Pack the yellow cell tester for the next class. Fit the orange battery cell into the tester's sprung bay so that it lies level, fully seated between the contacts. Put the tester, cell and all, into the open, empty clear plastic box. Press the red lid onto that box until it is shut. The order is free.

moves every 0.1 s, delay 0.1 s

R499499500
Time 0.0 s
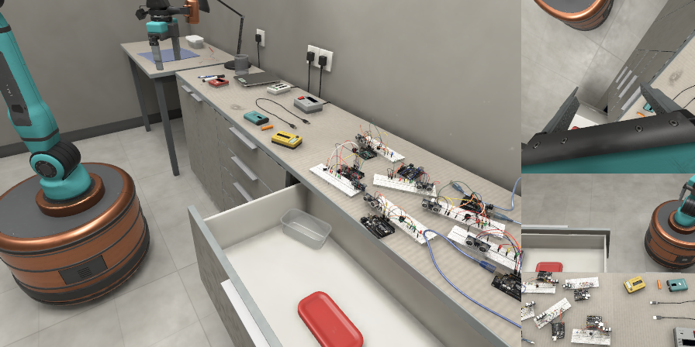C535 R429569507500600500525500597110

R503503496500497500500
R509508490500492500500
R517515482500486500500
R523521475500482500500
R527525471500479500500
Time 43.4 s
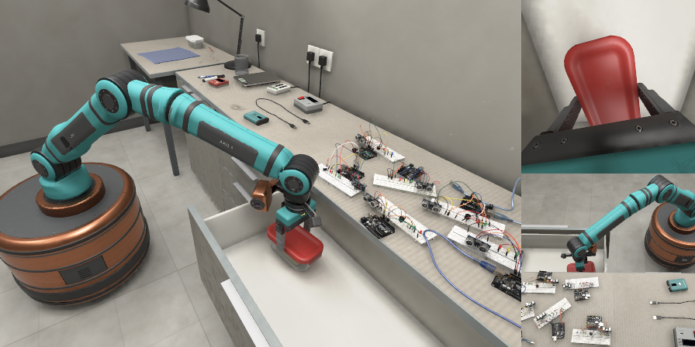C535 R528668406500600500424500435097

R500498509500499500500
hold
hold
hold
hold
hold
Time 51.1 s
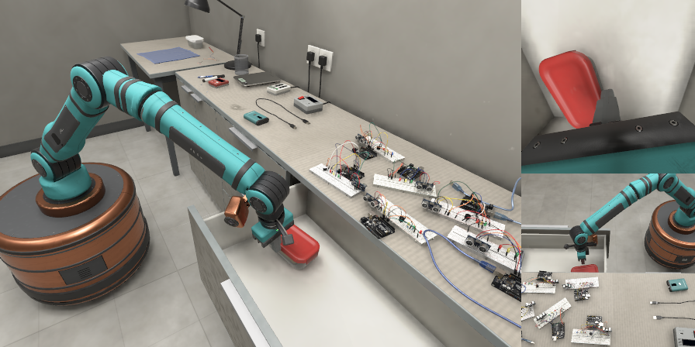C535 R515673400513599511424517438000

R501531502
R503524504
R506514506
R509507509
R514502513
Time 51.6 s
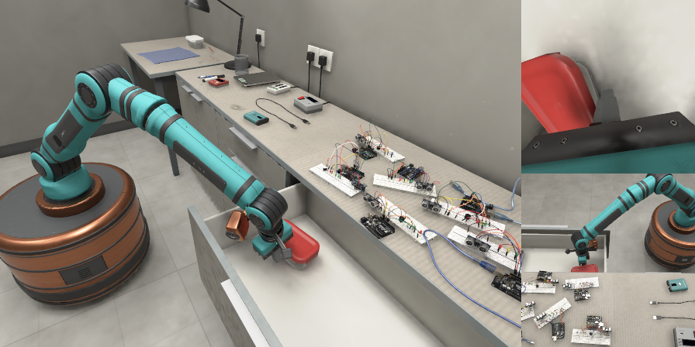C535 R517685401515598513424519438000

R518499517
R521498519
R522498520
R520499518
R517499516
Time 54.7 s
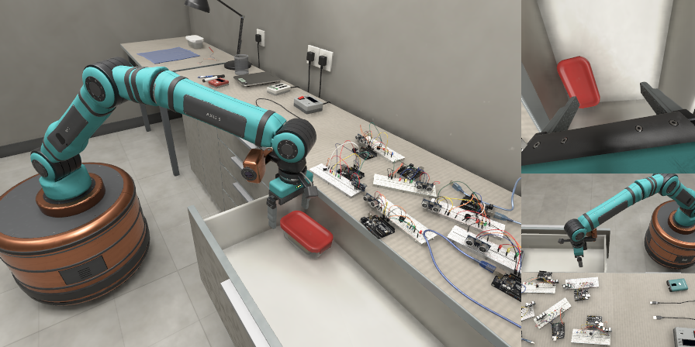C535 R523642403500600500423500437110

hold
hold
hold
hold
hold
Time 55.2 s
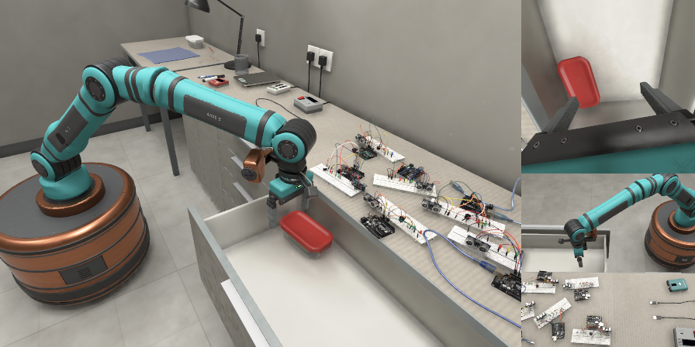C535 R523642403500600500423500437110

done
